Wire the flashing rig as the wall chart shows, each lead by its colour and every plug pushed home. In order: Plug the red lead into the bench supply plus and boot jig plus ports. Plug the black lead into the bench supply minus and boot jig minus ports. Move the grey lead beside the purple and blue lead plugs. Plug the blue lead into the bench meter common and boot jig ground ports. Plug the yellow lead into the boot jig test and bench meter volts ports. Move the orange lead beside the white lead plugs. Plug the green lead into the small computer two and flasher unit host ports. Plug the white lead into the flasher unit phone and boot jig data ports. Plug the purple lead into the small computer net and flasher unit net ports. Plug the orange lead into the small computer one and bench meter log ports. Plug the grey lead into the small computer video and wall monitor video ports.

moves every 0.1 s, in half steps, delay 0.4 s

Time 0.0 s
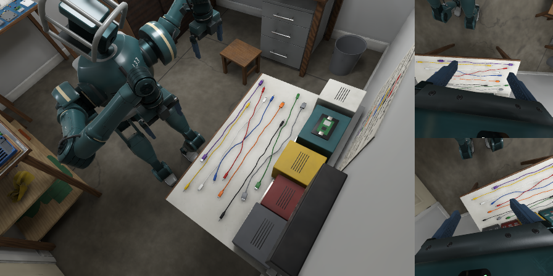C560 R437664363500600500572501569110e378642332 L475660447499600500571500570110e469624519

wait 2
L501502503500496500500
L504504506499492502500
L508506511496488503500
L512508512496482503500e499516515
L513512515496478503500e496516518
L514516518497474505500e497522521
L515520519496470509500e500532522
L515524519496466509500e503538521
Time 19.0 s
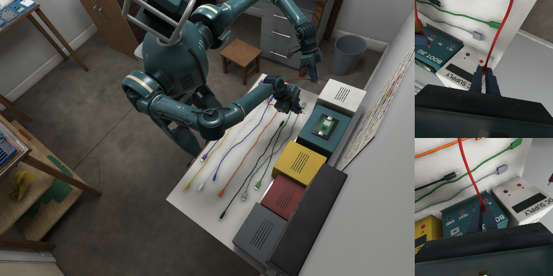C560 R562721404554584496555468577009e476661359 L586720443523583450555531577009e539658536

R515540510 L496542480503500499500
R519552511499502502500 L495552473
R520554510 L495554473
R521546508500502500500 L499548475500498500500
R520530501 L505530480e514514476
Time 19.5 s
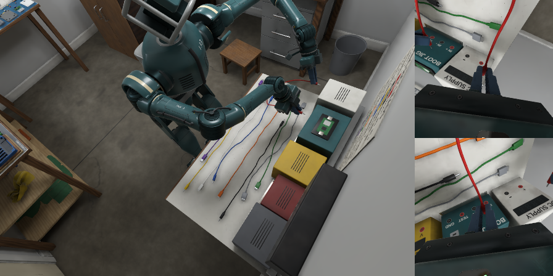C560 R563724405554584495555469577009e477663361 L586723442523583450555531577009e540659535

R516516494 L510516485
R515504492 L512506488
R513500491 L512500490
R510500494 L510500494
R507500495 L507500495
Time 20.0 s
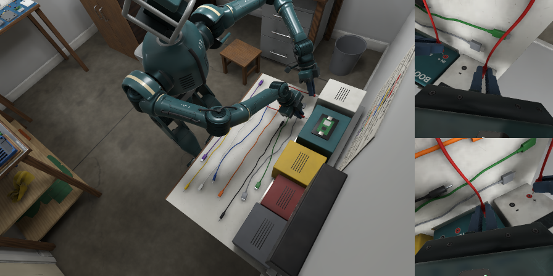C560 R569736407553585494557470576009e481671368 L585735436524584451555530578009e545661527

hold
R505500498
L504500497
hold
hold
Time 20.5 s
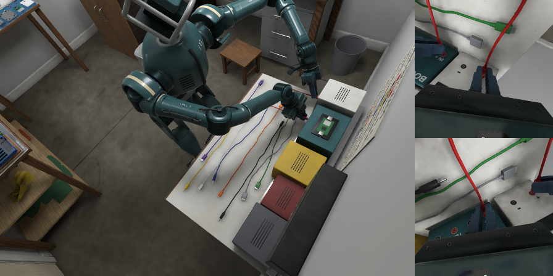C560 R571737405553585494557470576009e481672369 L588736434524584451555529578009e547661524

R506500496 L507500495
R512500493 L511500492
R517500488 L514500489
R519500489 L518500486
R520500487 L518500486
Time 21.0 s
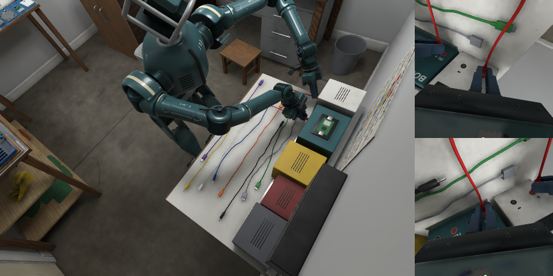C560 R572737405552585494557470576009e481672370 L588736433524584451555529578009e547661524

hold
R509500495 L507500495
R504500497 L504500497
R500500500 L500500500
R496500503 L497500501
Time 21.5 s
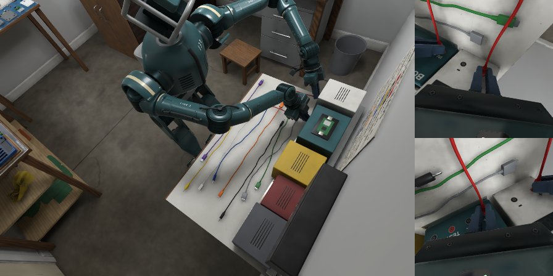C560 R573737404552585495557470576009e482673371 L590736432523585452555529578009e548661521

hold
L497500501
hold
hold
R496500503500500500515 L497500501502500501514
